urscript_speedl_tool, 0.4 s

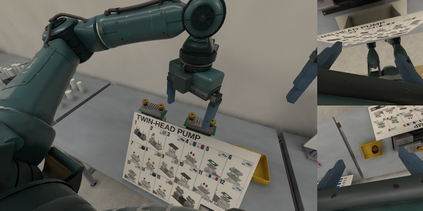R 294 143 170, 0 100 0, -88 0 48, 110. L 74 239 265, -1 100 -1, 63 0 -78, 110. Base. Head 29 40. Camera 620, 0 64 76, 100 0 0

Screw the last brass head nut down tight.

halt
